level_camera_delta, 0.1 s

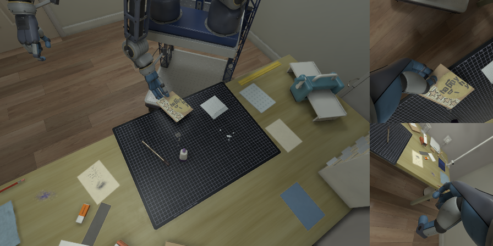R -438 453 500, 1 100 0, 9 0 -100, 30, tips 13 10 91, 13 68 91, 5 36 62, -8 34 55. L -43 625 472, 68 28 -68, 20 -96 -20, 0, tips 16 -49 98, 18 -58 106, 4 -59 105, -10 -60 102. Camera 666, 4 88 48, 100 -5 0

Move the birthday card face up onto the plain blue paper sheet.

R500500500500500500501t500500500i500500500m500500500r500500500 L500497500500500500501t500497499i500502500m500500500r500500500
